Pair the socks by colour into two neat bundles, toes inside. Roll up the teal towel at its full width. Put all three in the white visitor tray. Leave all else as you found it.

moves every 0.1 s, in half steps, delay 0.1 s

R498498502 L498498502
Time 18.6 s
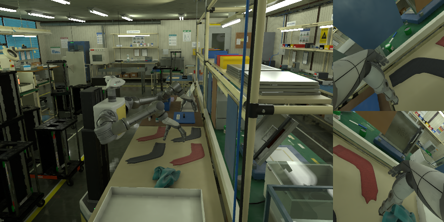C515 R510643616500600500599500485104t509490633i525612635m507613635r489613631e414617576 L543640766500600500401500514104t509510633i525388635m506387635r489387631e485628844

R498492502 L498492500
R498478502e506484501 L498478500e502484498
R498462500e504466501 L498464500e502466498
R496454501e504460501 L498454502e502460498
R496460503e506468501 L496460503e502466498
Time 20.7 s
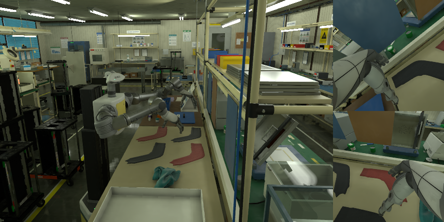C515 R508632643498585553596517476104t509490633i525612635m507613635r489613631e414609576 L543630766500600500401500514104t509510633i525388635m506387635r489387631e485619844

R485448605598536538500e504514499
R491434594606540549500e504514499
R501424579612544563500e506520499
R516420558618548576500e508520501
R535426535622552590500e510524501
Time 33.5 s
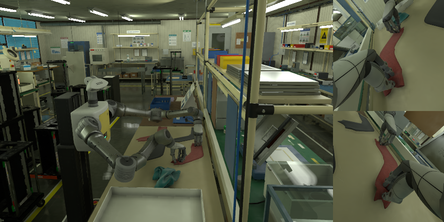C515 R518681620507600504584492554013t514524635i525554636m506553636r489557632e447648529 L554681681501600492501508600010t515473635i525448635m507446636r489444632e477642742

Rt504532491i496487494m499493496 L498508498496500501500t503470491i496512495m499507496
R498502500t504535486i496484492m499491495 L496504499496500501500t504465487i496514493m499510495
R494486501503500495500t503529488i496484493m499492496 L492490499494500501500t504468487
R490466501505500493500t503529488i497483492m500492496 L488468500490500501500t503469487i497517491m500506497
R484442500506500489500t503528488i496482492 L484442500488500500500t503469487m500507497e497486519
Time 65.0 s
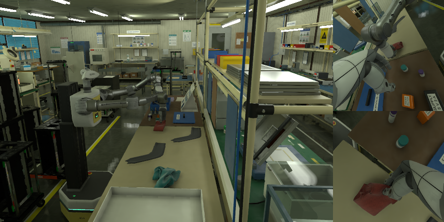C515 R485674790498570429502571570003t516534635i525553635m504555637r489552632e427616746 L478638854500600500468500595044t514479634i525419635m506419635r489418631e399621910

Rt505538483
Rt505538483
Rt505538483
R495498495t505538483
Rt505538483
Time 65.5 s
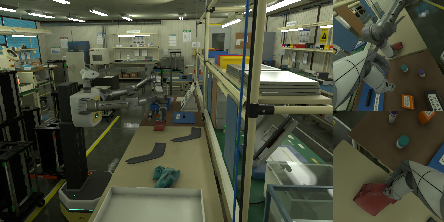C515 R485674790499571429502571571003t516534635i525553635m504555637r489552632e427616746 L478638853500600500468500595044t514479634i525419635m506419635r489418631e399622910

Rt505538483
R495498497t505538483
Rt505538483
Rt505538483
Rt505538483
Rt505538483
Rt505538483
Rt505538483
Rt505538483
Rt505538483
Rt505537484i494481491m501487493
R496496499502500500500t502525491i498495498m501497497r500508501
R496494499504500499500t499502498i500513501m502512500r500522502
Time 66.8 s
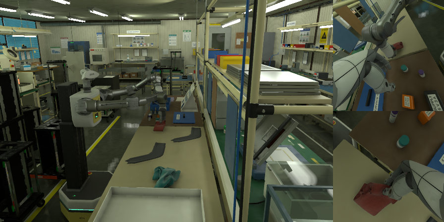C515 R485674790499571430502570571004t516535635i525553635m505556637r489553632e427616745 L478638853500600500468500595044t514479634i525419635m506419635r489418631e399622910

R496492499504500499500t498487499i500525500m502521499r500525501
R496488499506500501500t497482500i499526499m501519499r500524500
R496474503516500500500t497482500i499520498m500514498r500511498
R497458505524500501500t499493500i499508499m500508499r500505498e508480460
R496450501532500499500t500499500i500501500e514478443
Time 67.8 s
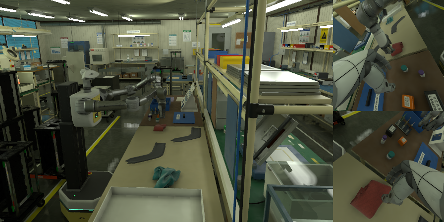C515 R485660789500593462502538593045t514520634i525581635m507581635r489582631e431612721 L478638853500600500468500595044t514479634i525419635m506419635r489418631e399621910

R497466466538502501500
R497468468538502501500
R497468468536500501500
R498472470533500501500
R497482480520500501500
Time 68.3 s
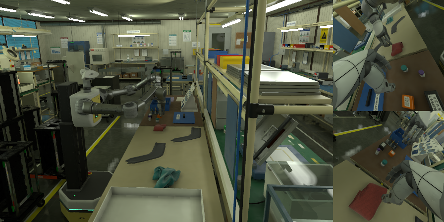C515 R484651782500600497502503600045t514520634i525581635m507581635r489582631e429620696 L478638853500600500468500595044t514479634i525419635m506419635r489418631e399621910

hold
hold
hold
hold
hold
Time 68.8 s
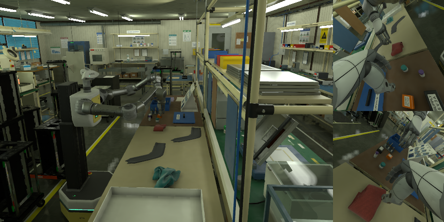C515 R484650782500600500502500600045t514520634i525581635m507581635r489582631e428621695 L478638854500600500468500595044t514479634i525419635m506419635r489418631e399621910

R499498496
hold
hold
R495498495500502500500t500499500i500501500m500501500r500501500 L499500494500502500500t500501500m500499500
R489502479500514498500t499496500i500504500m500504500r500504500e491502469 L509508477500506500500t499504500i500496500m500496500r500496500
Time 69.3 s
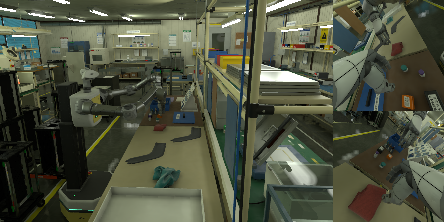C515 R485650781500600500502500600045t514520634i525581635m507581635r489582631e428621695 L478638853500600500468500595044t514479634i525419635m506419635r489418631e399621910

R480508460502528498500t499492500i500508500m500508500r500508500e483506438 L518518455500512500500t499507500i500493500m500492500r500492500
R475510451502536500500 L524522442500514500500t499507500i500492500m500492500r500492500
R473510449502538500500 L524524442500514498500t499505500
R473510453502538500500 L525524446498514498500
R473510453502536500500 L523524446498516498500
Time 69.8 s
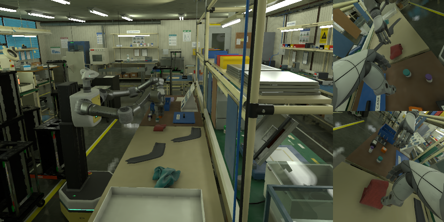C515 R480653771501600500529499596060t512513634i525589635m507589635r488590631e424622680 L483644842500600499478501598060t512487634i525411635m506411635r489410631e407625903

R473510453502536500500 L524524444500516498500
R473510451502536500500 L524524444500514500500
R473510451502536500500 L524524442500514500500
R475510451502536500500 L522524444498514498500
R475510453500536500500 L522524444498514498500
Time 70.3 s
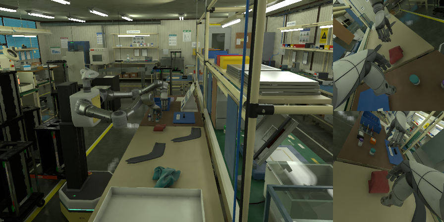C515 R473656758502600502561497579060t512513634i525589635m507589635r489590631e414626662 L491651826500600498493502600061t512488634i525410635m506410635r489410631e418629889

R473510453500536500500 L525524446498514498500
R473510453502536500500 L525524446500514498500
R475510453502536500500 L523524446500514498500
R475510453500538500500 L522524444500514498500
R476510457500534500500 L521524450498514498500
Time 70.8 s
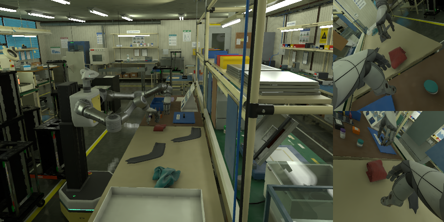C515 R467659747503600502582496557060t512513634i525589635m507589635r489590631e407629654 L497657813500600497505503600061t512488634i525410635m506410635r489410631e425631877

R484506474500522500500 L514514468
R493502491 L504504487500504500500
hold
hold
hold
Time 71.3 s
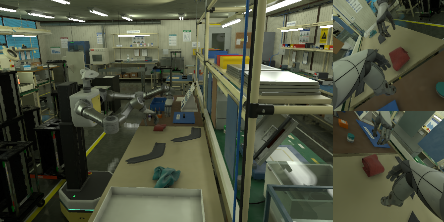C515 R465660742504600502589496546060t512513634i525589635m507589635r489590631e404631651 L499660808499600496510504599061t512488634i525410635m506410635r489410631e429631869

hold
L496496501
R498498502
hold
R498498502
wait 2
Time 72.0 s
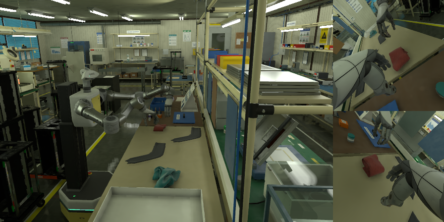C515 R465660743504600502589496546060t512513634i525589635m507589635r489590631e404630651 L499660808499600496510504599061t512488634i525410635m506410635r489410631e429631869

B502499500
B509495500
B518490501
B528485501
B536480501
B543477500
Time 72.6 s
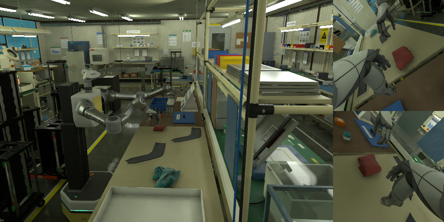C515 R471660739504600502589496546060t512513634i525589635m507589635r489590631e411631647 L505660804500600496510504599061t512488634i525410635m506410635r489410631e435631865

B548474501
B551472501
B551472501
B550473501
B547474501
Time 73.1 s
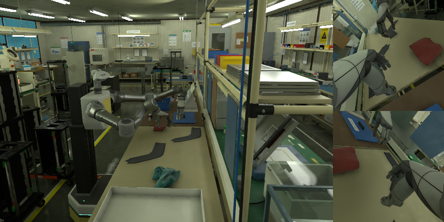C515 R498660723503600502589496546060t512513634i525589635m507589635r489590631e440631630 L532660788499600496510504599061t512488634i525410635m506410635r489410631e464631848

B543477501
B536481501
B527485501
B517490500
B508495500
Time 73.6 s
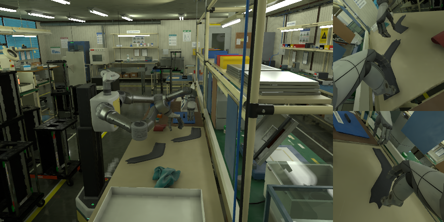C515 R516660713503600502588496547060t512513634i525589635m507589635r489590631e455630621 L550660778499600497510504599061t512488634i525410635m506410635r489410631e478631840

hold
hold
hold
hold
hold
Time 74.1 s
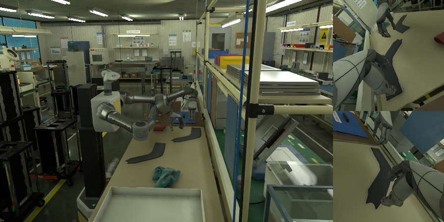C515 R517660712504600502588496547060t512513634i525589635m507589635r489590631e457630620 L551660777500600496509504599061t512488634i525410635m506410635r489410631e480631838

hold
hold
R498520500t501504500i500497500m500497500r500497500 L512520498500496500500t501496500i500503500m500503500r500503500
R498544498t501506500i500495500m500495500r500495500 L527544494500494500500t501494500i500505500m500505500r500505500
R500558498i500495500r500495500 L535558493500492500500t501494500i500505500
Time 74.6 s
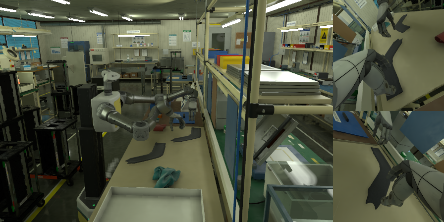C515 R517661712504600502588496547060t512513634i525589635m507589635r489589631e457631620 L552661777500600496508504600060t512487634i525411635m506411635r489410631e481632837

R500556498t501504500i500495500m500495500r500495500 L535556493500492498500t501496500i500505500m500505500r500505500
R498554500t501504500i500495500m500496500r500495500 L531552493500492498500t501496500i500505500m500505500r500505500
R496550501i500495500m500496500r500495500 L523548495500494498500i500505500m500505500r500505500
R498544500t501503500i500496500m500496500r500495500 L516542498502496498500t501497500i500505500m500505500r500505500
R498536500t501503500i500496500m500496500r500495500 L506538499502498498500t501496500i500505500m500505500r500505500
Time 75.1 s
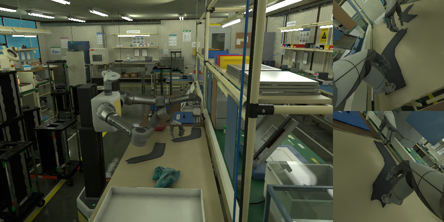C515 R517676712504600502588496547044t514520634i525580635m507581635r489581631e454641620 L561676775499600496502504600044t514480634i525419635m506419635r489418632e483636828

R500524500t501504500i500496500m500496500r500495500 L500526498i500505500m500505500r500505500
R500516502i500496500m500496500r500496500 L497516496t501496500i500505500m500505500r500505500
R500506502t501504500i500496500m500496500r500496500 L497506496498500500500t501496500i500505500m500505500r500505500
R503504504i500496500m500496500r500496500 L497506496i500505500m500505500r500506500
R505504503t501504500i500496500m500496500r500496500 L497506494t501495500i500505500m500505500r500506500
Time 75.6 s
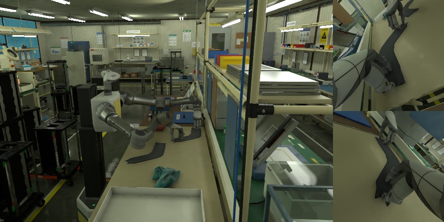C515 R518682712504600502588496547035t514524634i525574635m506575635r489574631e453645620 L562681775500600496501504600034t514476634i525427635m506426635r489426632e483638826

R507504503502500498500t501504500i500496500m500496500r500496500 L497506494498500500500t501495500i500505500m500505500r500506500
Rt501504500i500496500m500496500r500496500 L497506494t501495500i500505500m500505500r500506500
R504504501t501504500i500496500m500496500r500496500 L497506494496500501500t501495500i500505500m500505500r500506500
R505506503502500498500t501504500i500495500m500496500r500496500 L497508494t501494500i500505500m500505500r500506500
R505506503t501505500i500495500m500496500r500496500 L497508494496500501500t501494500i500505500m500505500r500506500
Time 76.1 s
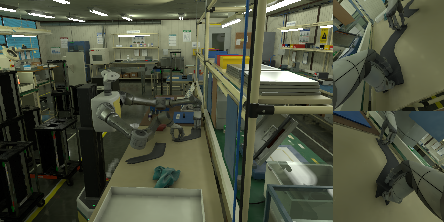C515 R519682713504600502588495547025t515527634i525568635m506569635r489568631e454645621 L562681773500600495501505600022t515473634i525434636m506434635r489436632e483638825

R505506503501500496500i500495500m500496500r500496500 L497508494496500501500t501494500i500506500m500505500r500506500
R505506503501500496500t501505500i500495500m500496500r500495500 L497508494494500501500t501494500i499506500m500505500r500506500
R505506503503500495500t501505500i500495500m500496500r500495500 L497508494494500501500t501494500i499506500m500505500r500506500
R505506503503500495500i500495500m500496500r500495500 L497508494494500501500t501494500i500506500m500505500r500506500
Rt501504500i500495500m500496500r500495500 L497508494494500501500t501494500i500506499m500506500
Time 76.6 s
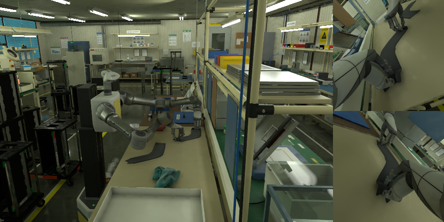C515 R520681713507600504588492547013t516533634i525561636m506563635r489561631e454646621 L562681772501600493501507600008t516466634i525442636m506442636r489445632e483639825

R502506502501500496500t501504500i500494500m500496500r500495500 Lt501494500i500505499m500506500
R502504502t501504500i500494499m500496500r500495500 L495506497496500503500t500497499i500502499m500501499
R498498502502500498500t501504500i500494498m500495500r500495500 L495502497496500503500t502484495i498508497m500505497
R494482501503500495500t501504500i500496499m500495500 L492484499492500501500t503472489i496515493m500508495
R490458501505500491500t501505500m500495500 L486462500490500499500t505463484i494519491m499511495
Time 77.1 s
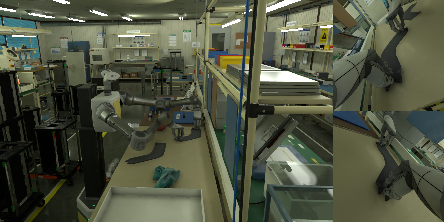C515 R521681714509599505588489547001t516538634i525553635m506557635r489554631e453648621 L562681771500599490501510599000t516463635i525448635m506447635r489449632e483639825

R482434503505500489500m500495500 L480436503488500500500t505464483
R476418501506500489500t501507500e498464484 L474418500486500500500t505464483i498520490e494480531
R472410500506500489500t501510497i498494498m500496498 L470410502486500500500t504465483
R470406502506500489500t503523492i496487495m499492496 L468404501486500500500t504466484
R468404503505500489500t504535484i494481491m499488493 L468402503488500502500t504467484i494520490
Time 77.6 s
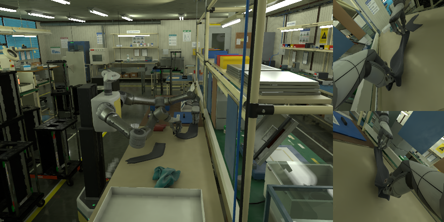C515 R517665714518598510587479546000t516539636i526554636m507554637r489552631e452641618 L558665771500598480501520598000t517459634i525447635m504450634r489449632e481637834

R468410501505500491500t505538482i493480490m499487493 L468408503488500502500t504467484
R478440501t505536482i493480490 L478440501t504467484
Rt505536483 L490476499t504467484
R500498500t504534484m501496498 Lt504467484
Rt504532484 Lt504467484
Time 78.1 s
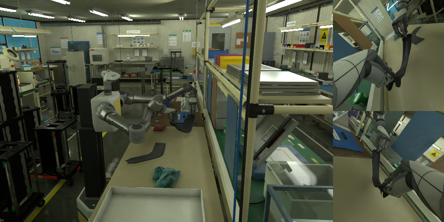C515 R512648715524596513585472545000t517544634i527555636m504544632r489551631e452633616 L552647771500596473501527596000t517459634i525447635m504450635r489449632e479633840

Rt504532484 Lt504467484
Rt504532484 Lt504467484
Rt504532484 Lt504467484
R498498500t504532484 L496500501t504467484
Rt504532484 Lt504467484
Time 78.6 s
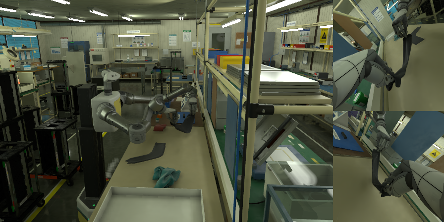C515 R512648715524596513585473545000t518544634i527556636m506545632r489551631e452633616 L552648771500596473501527596000t517459634i525447635m504450635r489449632e479633839

Rt504532484 Lt504467484
Rt504532484 Lt504467484
Rt504532484 Lt504467484
Rt504532484 Lt504467484 B498498500
Rt504532484 Lt504467484 B494493500
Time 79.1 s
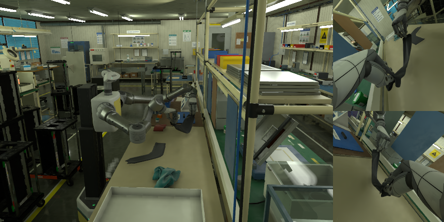C515 R512648715524596513585473545000t518544634i527556636m506545632r489551631e452633616 L552648771500596473501527596000t517459634i525447635m504450635r489449632e479633840

Rt504532484 Lt504467484 B487484500
R493496497t504532484 Lt504467484 B479475500
Rt504532484 Lt504467484 B472467500
Rt504532484 Lt504467484 B466461500
Rt504532484 Lt504467484 B462455500
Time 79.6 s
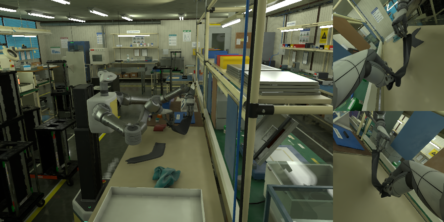C515 R501648704524596513585473545000t518544634i527556636m506545632r489551631e440633602 L542648760500596472501528596000t517459634i525447635m504450635r489449632e467633827

Rt504532484 Lt504467484 B458451500
Rt504532484 Lt504467484 B456448500
Rt504532484 Lt504467484 B455447500
Rt504532484 Lt504467484 B455448499
Rt504532484 Lt504467484 B456449499
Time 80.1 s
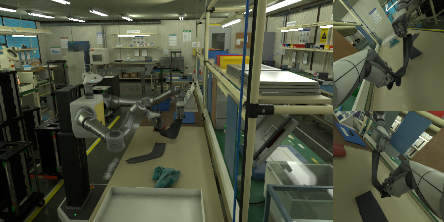C515 R481648681524596513585473545000t518544634i527556636m506545632r489551631e421633582 L521648737500596472501528596000t517459634i525447635m504450635r489449632e448633806

Rt504532484 L498498500t504467484 B459452500
Rt504532484 Lt504467484 B463456500
Rt504532484 Lt504467484 B468463500
Rt504532484 Lt504467484 B474470500
Rt504532484 Lt504467484 B481478500
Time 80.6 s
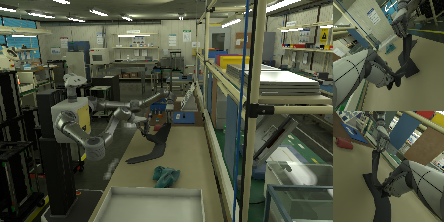C515 R459648657524596513585472545000t518544634i527556636m506545632r489551631e400633559 L499648713500596473501527596000t517459634i525447635m504450635r489449632e427633783

Rt504532484 Lt504467484 B488486500
Rt504532484 Lt504467484
Rt504532484 Lt504467484
Rt504532484 Lt504467484
Rt504532484 Lt504467484
